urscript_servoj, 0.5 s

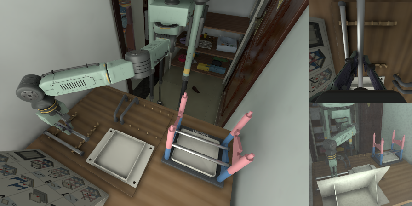R joints -5 102 100 59 -105 -88 43, 825 -274 87, 0 0 -100, -99 11 0, 14. Torso joints 607. Base. Camera 1006 213 643, -62 -23 -75, -34 94 0
servoj([-0.0801, 1.7817, 1.7384, 1.0287, -1.8341, -1.5379, 0.7531])
rq_move(225)
set_torso([0.607])
set_base([0.000, 0.000, 0.0000])

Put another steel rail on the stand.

servoj([-0.3177, 1.9402, 1.6441, 1.2328, -1.9444, -1.6215, 0.7592])
rq_move(255)
set_base([0.000, 0.000, -0.0001])
